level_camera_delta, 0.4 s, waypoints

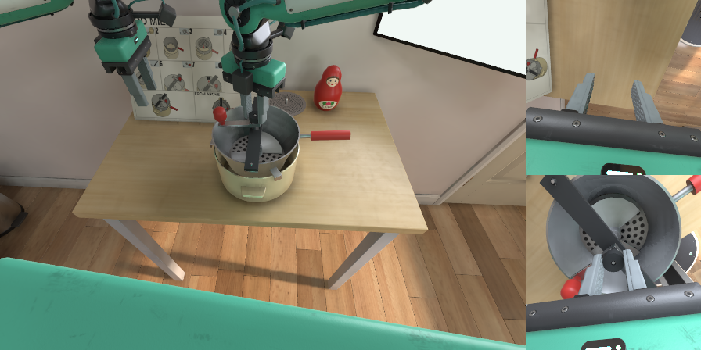R -17 333 416, 1 100 1, 85 0 -53, 26. L -253 304 455, 0 100 -1, -3 -1 -100, 50. Base. Camera 1335, 0 80 60, 100 0 0

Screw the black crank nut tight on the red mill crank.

R499504501501598501474 L500500501 B500500500
